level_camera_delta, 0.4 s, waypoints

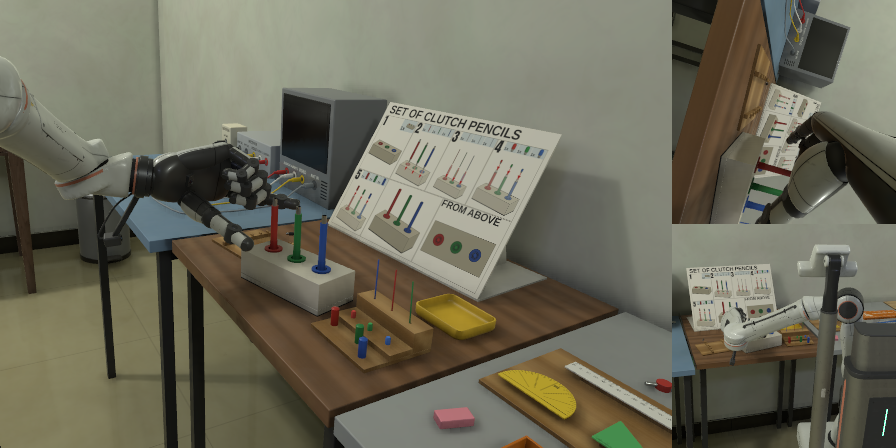R -92 287 855, 90 31 -31, 37 -15 92, 96, tips 21 -14 176, 21 145 177, 9 62 105, -14 57 94, -30 56 85. Camera 388, 2 32 95, 100 -6 0

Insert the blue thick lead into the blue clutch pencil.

R524442481505503511471t500521501i500479501m500500500r500500500l500500500
